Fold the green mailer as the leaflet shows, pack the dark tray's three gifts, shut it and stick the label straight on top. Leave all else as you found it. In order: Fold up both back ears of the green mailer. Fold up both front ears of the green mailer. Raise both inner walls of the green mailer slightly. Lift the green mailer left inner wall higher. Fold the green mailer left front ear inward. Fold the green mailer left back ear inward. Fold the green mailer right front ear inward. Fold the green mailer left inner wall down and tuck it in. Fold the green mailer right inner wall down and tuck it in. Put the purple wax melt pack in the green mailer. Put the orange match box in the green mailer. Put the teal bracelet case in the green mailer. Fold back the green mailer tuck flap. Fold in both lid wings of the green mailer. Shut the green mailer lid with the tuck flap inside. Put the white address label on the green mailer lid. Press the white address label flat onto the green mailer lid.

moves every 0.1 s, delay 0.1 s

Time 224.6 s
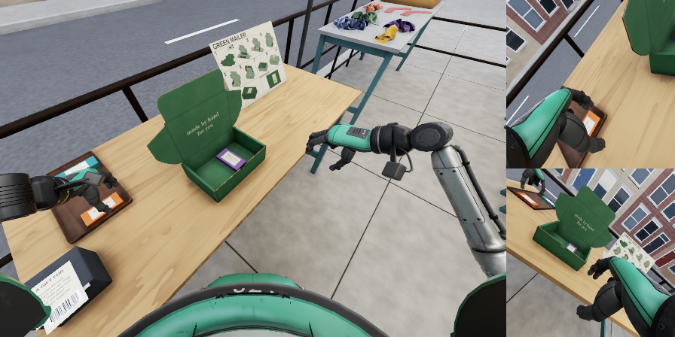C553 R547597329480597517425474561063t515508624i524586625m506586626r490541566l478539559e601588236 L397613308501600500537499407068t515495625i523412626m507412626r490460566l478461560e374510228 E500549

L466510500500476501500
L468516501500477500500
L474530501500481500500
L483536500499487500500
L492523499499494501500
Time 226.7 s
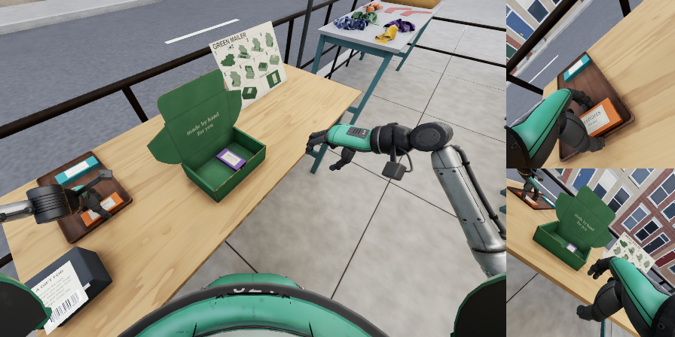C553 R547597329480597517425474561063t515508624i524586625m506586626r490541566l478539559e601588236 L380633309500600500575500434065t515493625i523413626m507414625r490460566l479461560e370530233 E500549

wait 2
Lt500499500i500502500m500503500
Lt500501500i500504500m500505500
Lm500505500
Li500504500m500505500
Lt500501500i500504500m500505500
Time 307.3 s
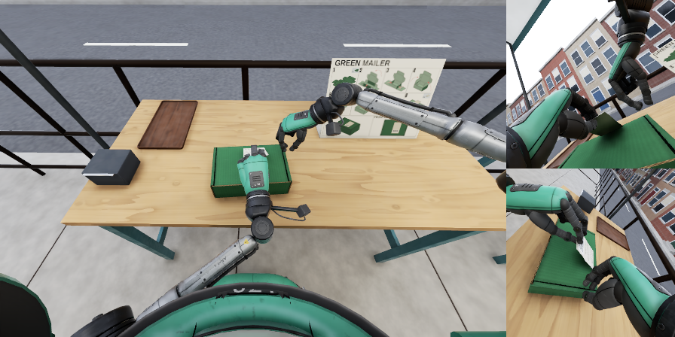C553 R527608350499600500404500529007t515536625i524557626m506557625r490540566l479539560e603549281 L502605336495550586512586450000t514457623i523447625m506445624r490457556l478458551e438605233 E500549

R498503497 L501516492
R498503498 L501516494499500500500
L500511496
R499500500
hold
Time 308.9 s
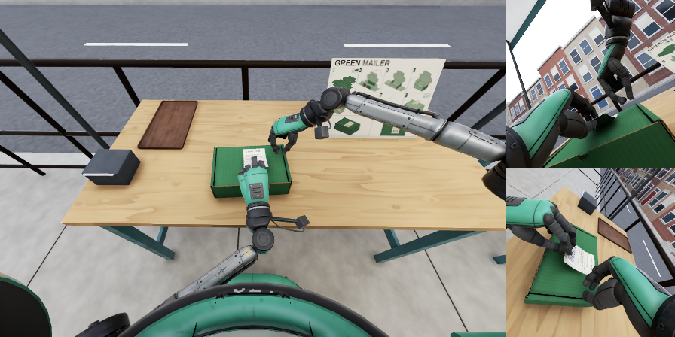C553 R520610349500600500404500528007t515536625i524557626m506557625r490540566l479539560e601551283 L503612332495552585512585449000t514458624i524447625m506445624r490457556l478458551e437605230 E500549

R468502500 L501501497i500501500
R469502499e482500512 L501502498l501500501
R469503498e482499512 L501503499t501497499r500500501
R471504498 L500503499l501501501
R482509499 Lm500501499r500501501l500501501
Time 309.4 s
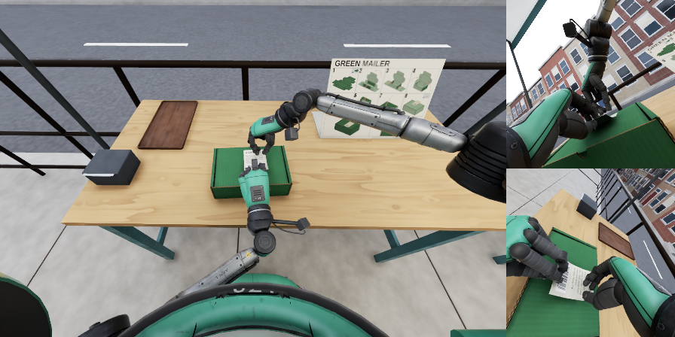C553 R504611349500600499404500528007t515536625i524557626m506557625r490540566l479539560e591551290 L503613331494552585512585449000t514459624i524447625m506445624r490457557l479458552e437605230 E500549

R494511499
R500513500 Lm500502499
R501512500
R501508500 Lr499500501
Rt500501499 Lm500501500
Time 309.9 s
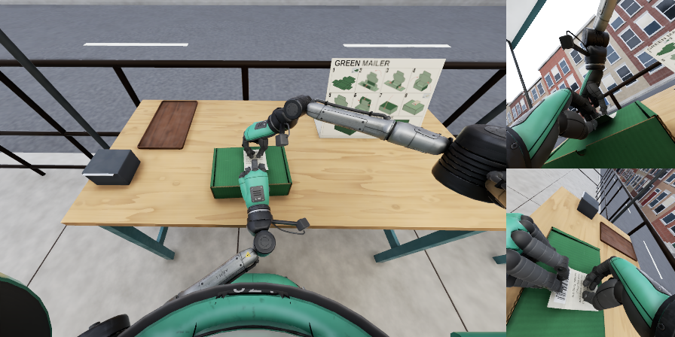C553 R500615349499600500404499528007t515536625i524557626m506557625r490540566l479539560e587554291 L503614331494552585512585449000t514459624i524447625m506445624r490458558l478459553e437605230 E500549

Ri499500499
R501506499t499501500
R501506499 Lt500497499
R500507499 L500498500t500499500i500501500m500501500
R500509499t499501500m500501500 L500497500t500501500i500499500m500499500
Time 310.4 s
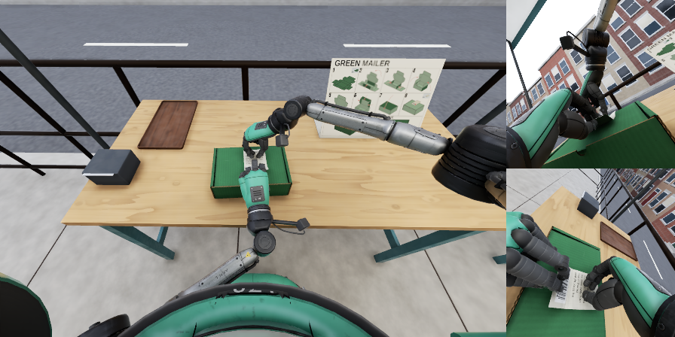C553 R500616349499600500404499528006t515536624i523557625m506557625r490540566l479539560e587554291 L503613331494552585512585449000t515459624i524447625m506445624r490458559l478459553e437605230 E500549

L500497500t500501500i500498500
L500497500t500501500i500497500m500497500
L500497500t500501499i500497500m500497500
L500497499t501504499i500494500m500495500r500500501l500500501
L500498498t501504499m500496501r500500502l501502503
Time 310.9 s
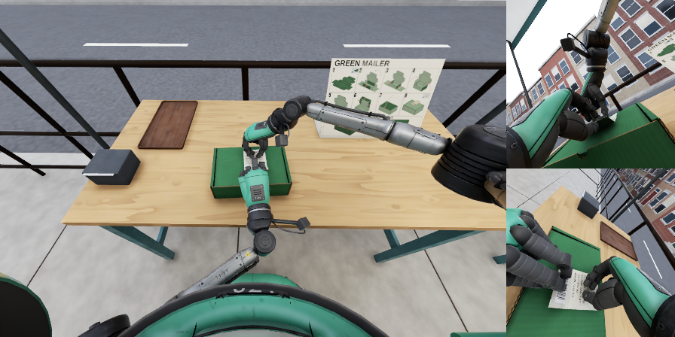C553 R500616349500600500404500528006t515536624i523557625m506558625r490540566l479539560e587554291 L503612331494552585512585449007t514465625i524444625m506442624r490458559l478459553e437605230 E500549

L500498498t501503499l501502503
L501498497i500498501r500500502l501501503
L501498496t501499499r500500502
L501498496t501497499i500499500r500500502l500500502
Rt498502499 L499499497r500500502l500500502
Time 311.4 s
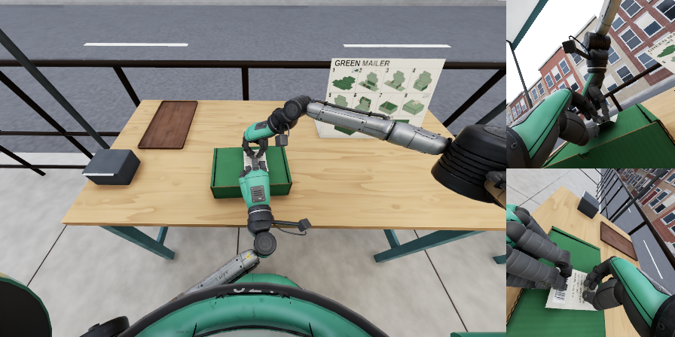C553 R500616349500600500404500528007t515536624i523557625m506558625r490540566l479539560e587554291 L503611330494551586512585449016t515469624i524439626m506439625r490458562l479461557e437605229 E500549

Rm501500500 L499500499t500499501r500500502
Rt499501500 L500500499r500500502l500500502
Ri501501501 L500500499
Rt500503499i501500500m500499500l500500499 L500500499r500501501
Rt501506498i500498499m499497499r500500497l500500497 L500500499
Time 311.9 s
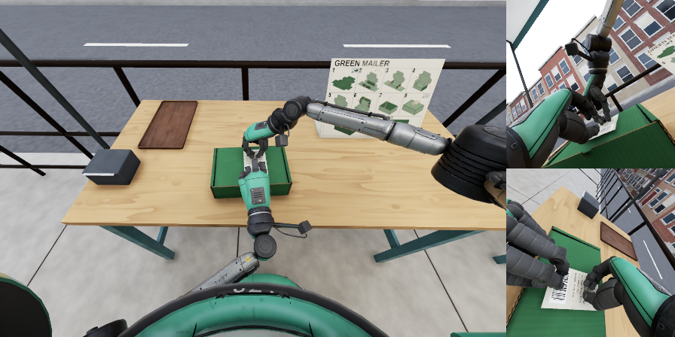C553 R500616349500600500404500528006t515536624i523557625m507557625r490540566l479539560e587554291 L503611328494552585512585449015t515468625i524438625m506439625r490459565l478461559e437605228 E500549

L500499498r500501501
Rr500500497
Rr500500497l500500498
Rl500500498
Rr500501498l500501498
Rr500501498l500501498
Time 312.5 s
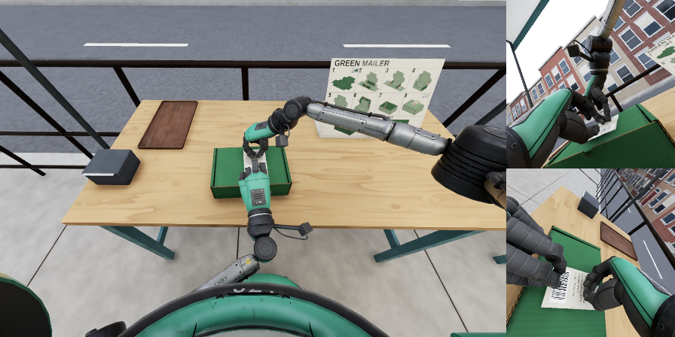C553 R500616349500600500404500528002t515538623i523555624m506555624r491540561l479539555e587554291 L503611327494552585512585449015t515468625i524438625m506439625r490460566l478461560e436605228 E500549

hold
Rr499501499 L499501502
Rr499501499
L499501502
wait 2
L491495490497503501500t500505500i500495500m500494500
L481490481494506502500t500506500i500494500m500493500
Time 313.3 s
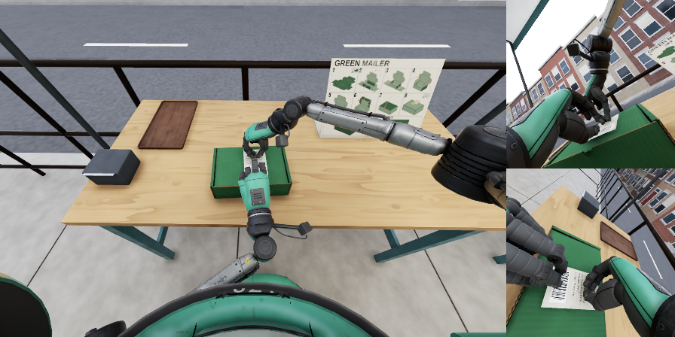C553 R500616349500600500404500528002t515538623i523555624m506555624r490541559l478540554e587554291 L503611327494552585512585449015t515468625i524438625m506439625r490460566l478461560e436605228 E500549

L468489487491510503500
R499506499500498500500 L458491499490512504500m500498500e445483491
R500499497500489504500 L453491506489514504500e438476499
R501492493501481507500 L453491507488514504500e435469505
R502490482501484506500t500496501i500502501m500503501r500500504l500499504 L454491506488514504500e434460511
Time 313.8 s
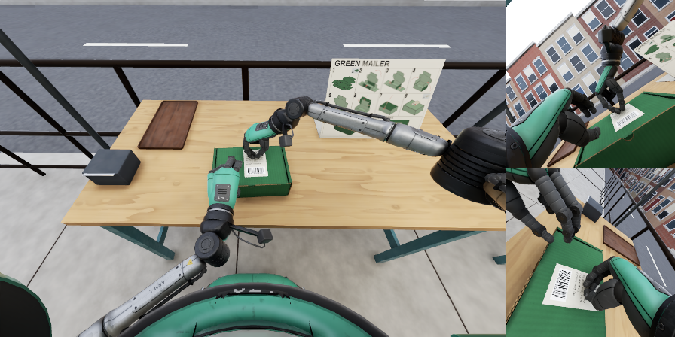C553 R501616348496600500402496519000t515541623i523555624m506555624r490541559l478540554e588555291 L484606323507566575495575434027t515474625i524433625m506432625r490460566l478461560e413598221 E500549

R502494473 L455491505488514504500e434447516
R502500478r500500504l500500503 L464493503490512503500
R501502491t500498501r500500502l501500502 L481496501
Rr500500502
L500501501
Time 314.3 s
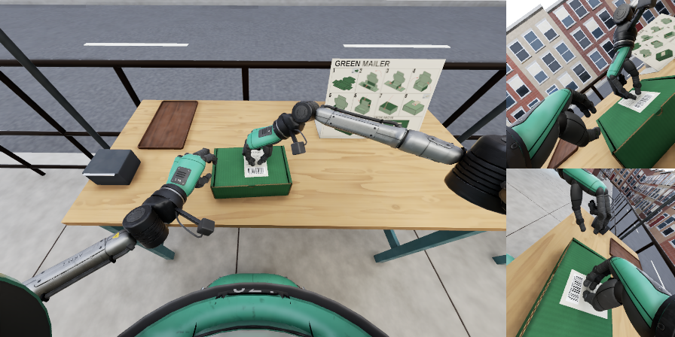C553 R501614340493600500401493509006t515536624i523557625m506557625r490541564l478540558e593556287 L468603325516577562478564426027t515474625i524432625m506432625r490460566l478461560e386577227 E500549

Rl500500501
Rr500499501
L499499500500500500500
R500502499 L491498501497503501500
R500504499 L478495502494507503500
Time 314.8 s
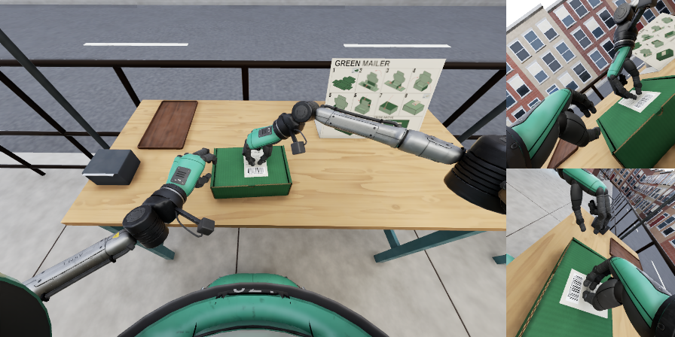C553 R501614340493600500401493509006t515536624i523557625m506557625r490540566l478539559e592556287 L468603325516577561478564426027t515474625i524432625m506432625r490460566l478461560e385577227 E500549

R500507499 L466493504491511504500
R499509500 L458492505489513504500
R500507500 L456491506488514504500
L459491507488514504500e493398522
R500502500500500499500t500501500 L468495506490510504500
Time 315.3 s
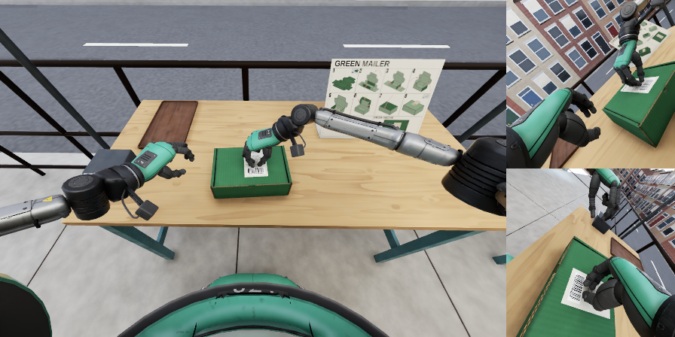C553 R501616340493600501401493509007t515536624i523557625m506557625r490540566l478539559e592557288 L449600327522587543458549423027t515474625i524432625m506432625r490460566l478461560e371539235 E500549

R500494500 L482497503495504502500
R500491489
R501492472
R502500470 L500500499
R501506483
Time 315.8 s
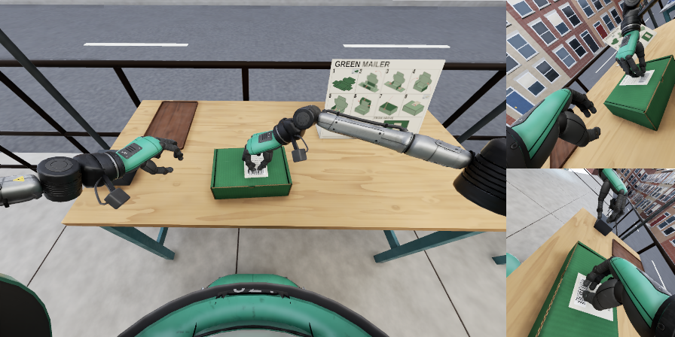C553 R502614333494600501401494509006t515536624i523557625m506557625r490540566l478539559e595556285 L443599327523591536452542423027t515474625i524432625m506432625r490460566l478461560e372523238 E500549

R500509496
R500511501
R500508501
hold
Rt498500500
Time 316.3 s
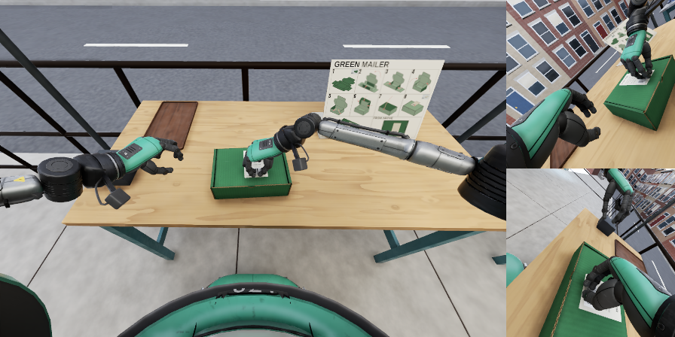C553 R502617331494600501401494509006t516537624i523557625m506557625r490540566l478539559e597557284 L443599328522591536452543423027t515474625i524432625m506432625r490460566l478461560e371523238 E500549

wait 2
Rt498495500i500505500m500504500
R501506501t498488500i500510500m500510500
Rt498480500i500514500m500514500
R502505501t498478501
R503504500t498477501
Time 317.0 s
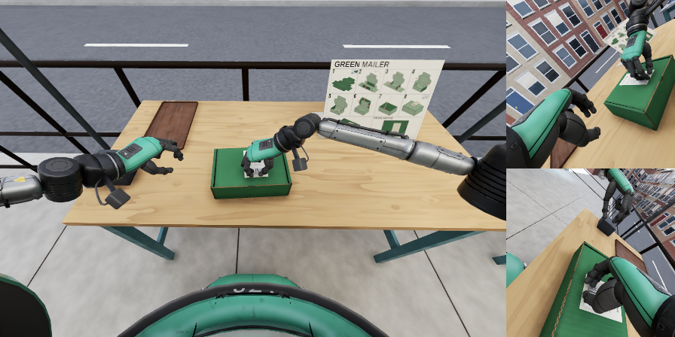C553 R502617331494600501401494509017t516534622i523566625m506566625r490540566l478539559e597557284 L443599327522590536452543423027t515474625i524432625m506432625r490460566l478461560e371523238 E500549

R505504500t498480501
Rt499483501
R504505501500500499500t499486501
R502505500500500497500t499489502
R501505500499500494500
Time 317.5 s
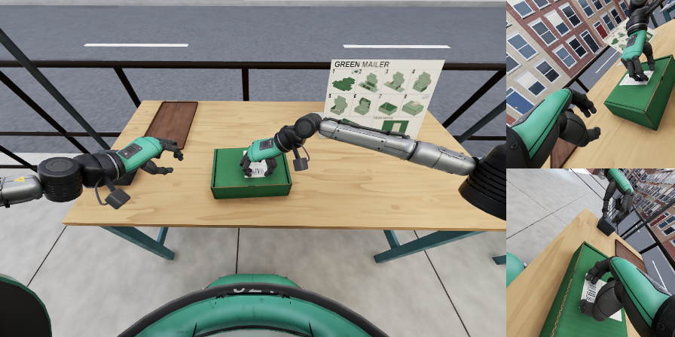C553 R502617331494600501401494509039t515518623i523572625m506572625r490540566l478539559e597557284 L443599327522590536452543423027t515474625i524432625m506432625r490460566l478461560e371523238 E500549

R500504500499499493500t499492502
R501503501499500494500t500498501
R502496500499500498500t501508501
R502490503500500501500t501511500i501500501m500500501e503494501
R500489518500500500500e494493508
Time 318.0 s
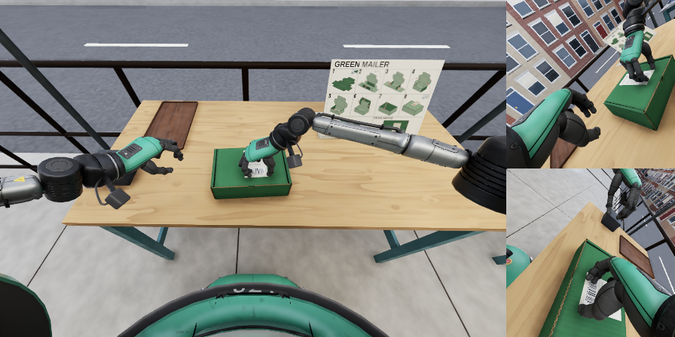C553 R502616331503600500400503508045t514512625i523572625m506572625r490540566l478539559e595555286 L443599327522591536452542423027t515474625i524432625m506432625r490460566l478461560e371523238 E500549

R498494531500500497500t500505499
R497501525
R498506510i499500500
R500510501
R501509499
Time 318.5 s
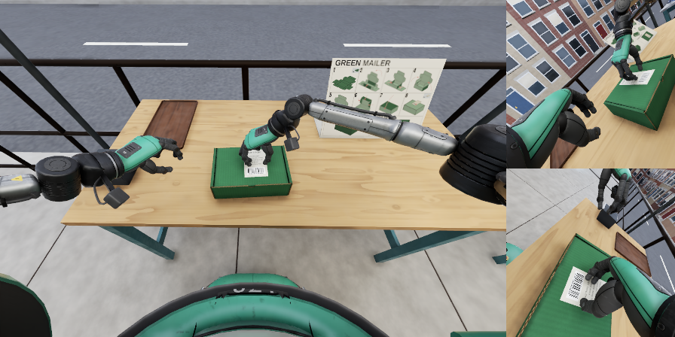C554 R502614340504600499400504508036t515521624i524572626m506572625r490540566l478539559e590553290 L443599327522591536452542423027t515474625i524432625m506432625r490460566l478461560e372522237 E500549

R501506499500500503500
R503506499500500505500
R503505499500500507500i501501500
R503503499500500506500
R501497500500500501500
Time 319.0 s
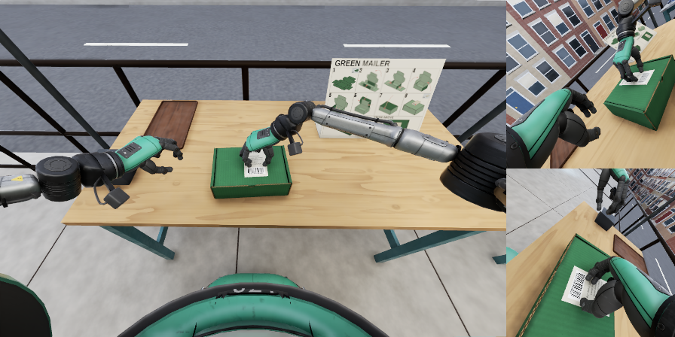C553 R502616340497600500400497508035t515522624i523572626m506572625r490540566l478539559e592556288 L443599327522591536452543423027t515474625i524432625m506432625r490460566l478461560e371523238 E500549

R499491503500500495500
R497489519500500493500
R496494532499500493500
R497501525
R499506510e491498505
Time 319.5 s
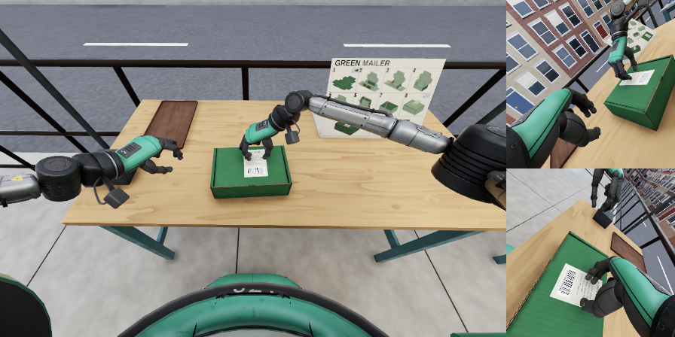C553 R502613347503600499400503508036t514521624i524572626m506572625r490540566l478539559e586554292 L443599327522591536452542423027t515474625i524432625m506432625r490460566l478461560e371523238 E500549

R501509501
R501509500
R501506499501500503500
R502505499501500506500
R503505499500500507500i499501500
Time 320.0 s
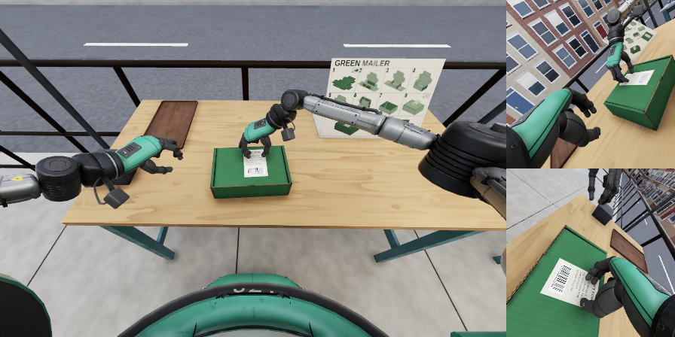C553 R501616350502600500400502508035t514521624i524572625m506571625r490540566l478539559e583554293 L443599327522590536452543423027t515474625i524432625m506432625r490460566l478461560e371523238 E500549

R503504500500500507500
Rt501500500
hold
R501506499i501500500
Rt500499501
R502502499500500501500
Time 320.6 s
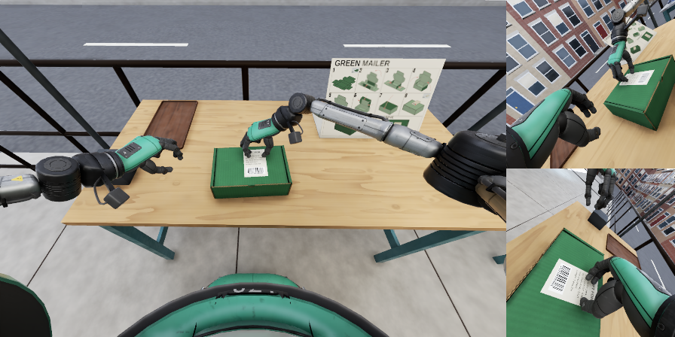C553 R502615350494600501401494508035t515522624i523572625m506572625r490540566l478539559e586557291 L443599327522590536452543423027t515474625i524432625m506432625r490460566l478461560e371523238 E500549

R505486498500502501500
R510470496500504502500
R522468493502509504500
R534480488503513505500e542489474
R540488486503515506500
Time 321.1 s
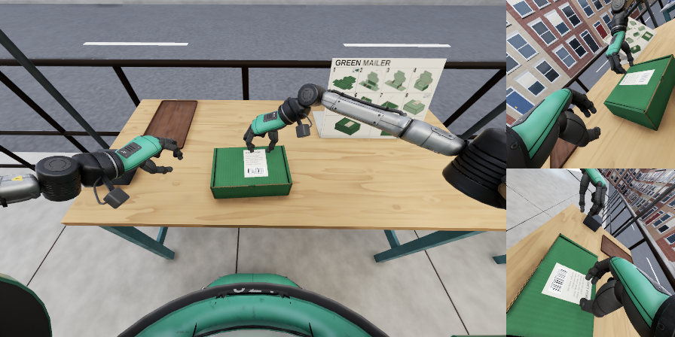C554 R506607348492600502401491515036t515521625i524572625m506572625r490540566l478539559e594554287 L443599327523591536452542423027t515474625i524432625m506432625r490460566l478461560e372522237 E500549

R540490486502516507500
R540492487502516506500
R540492487502516506500t500501500
R539491487502516506500
R539492487502516506500
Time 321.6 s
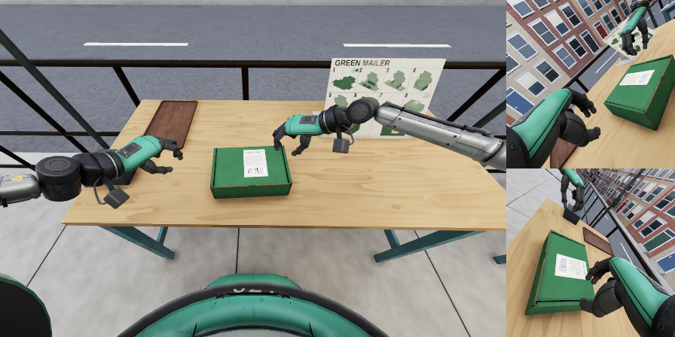C553 R527601342483598511411480541036t515521625i524572625m506572625r490540566l478539559e614549268 L443599327523591536452542423027t515474625i524432625m506432625r490460566l478461560e371523237 E500549

R540492487503516505500
R540492487503516505500
R539492487502516506500
R536492488502514505500
R523495492502509503500
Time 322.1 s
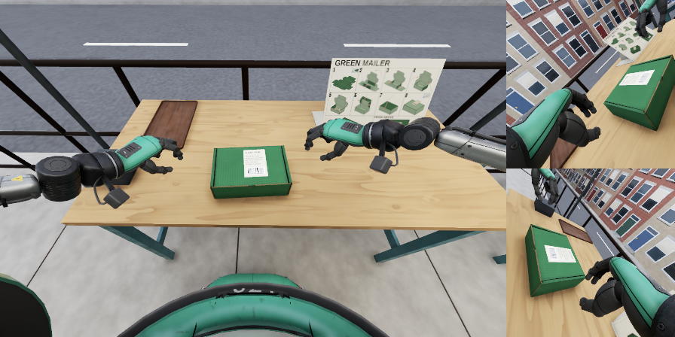C553 R547597335478595522429469564035t515522625i524572625m506572625r490540566l478539559e625540245 L443599327523591536452543423027t515474625i524432625m506432625r490460566l478461560e371523237 E500549

R509498497
hold
R500500501499500500500
hold
hold
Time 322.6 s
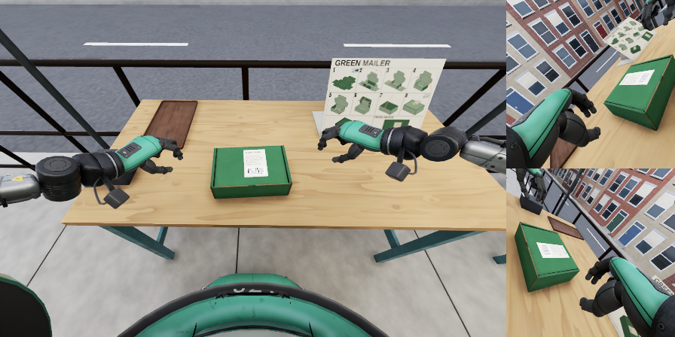C553 R553595333477594525436466569035t515522625i524572625m506572625r490540566l478539559e627536239 L443599327522591536452542423027t515474625i524432625m506432625r490460566l478461560e371523237 E500549

hold
hold
hold
hold
hold
